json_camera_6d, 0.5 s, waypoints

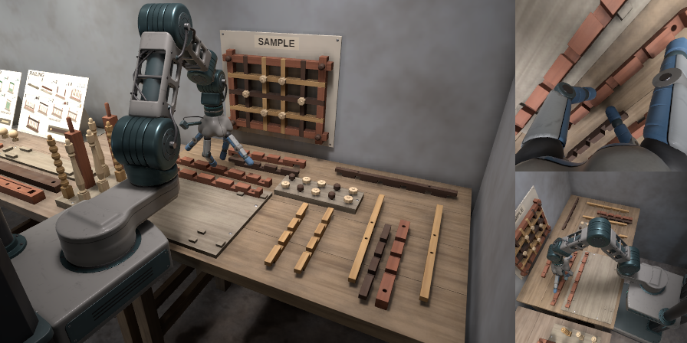R -131 -42 1234, 3 87 49, 49 -44 75, 30, tips 0 -25 158, 124 0 138, 0 25 157, -124 0 139. Base. Camera 1410, -3 -87 -48
{"arm": {"position": [-0.131, -0.042, 1.234], "rotation": [-0.872, -0.216, 0.440, 0.489, -0.439, 0.753], "gripper": 0.030, "thumb": [0.000, -0.025, 0.158], "index": [0.124, 0.000, 0.138], "middle": [0.000, 0.025, 0.157], "ring": [-0.124, 0.000, 0.139]}, "base": [0.000, 0.000, 0.000]}

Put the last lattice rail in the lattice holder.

{"arm": {"position": [-0.130, -0.018, 1.246], "rotation": [-0.872, -0.216, 0.440, 0.489, -0.439, 0.754], "gripper": 0.030, "thumb": [0.000, -0.025, 0.158], "index": [0.124, 0.000, 0.139], "middle": [0.000, 0.025, 0.157], "ring": [-0.124, 0.000, 0.139]}, "base": [0.000, 0.000, 0.000]}
